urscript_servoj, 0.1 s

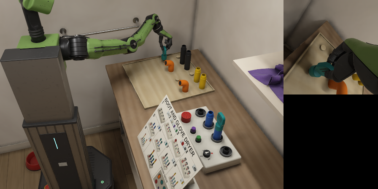R joints 49 49 43 -89 36, 466 -679 116, -28 7 -96, 19 -97 -13, 9, tips 15 33 124, 23 58 125, 6 56 125, -10 42 57. Torso joints 688. Base. Camera -1173 -372 1187, 74 -6 -67, -10 -99 -2
servoj([0.8634, 0.8478, 0.7553, -1.5483, 0.6276])
rq_move(232)
set_thumb([0.015, 0.033, 0.124])
set_index([0.023, 0.058, 0.125])
set_middle([0.006, 0.056, 0.125])
set_ring([-0.010, 0.042, 0.057])
set_torso([0.688])
set_base([0.000, 0.000, 0.0000])

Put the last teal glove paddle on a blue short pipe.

servoj([0.9151, 0.8756, 0.8318, -1.6452, 0.5579])
rq_move(255)
set_thumb([0.018, 0.057, 0.115])
set_index([0.022, 0.047, 0.121])
set_middle([0.005, 0.044, 0.120])
set_base([0.000, 0.000, 0.0003])
